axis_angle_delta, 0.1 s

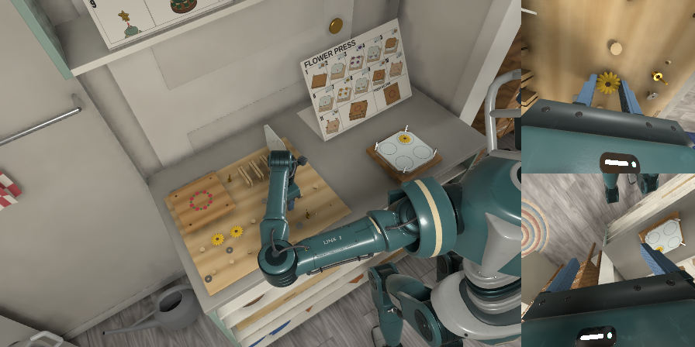R 286 -205 321, 0 0 -100, 0 100 0, 110. L 312 475 25, 0 -1 -100, -93 -36 0, 40. Base. Camera -301 538 980, 62 0 -79, -15 -98 -12

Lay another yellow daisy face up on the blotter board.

left position: 0.0 0.0 0.4; gripper: 3.8
base: 0.0 0.0 0.0
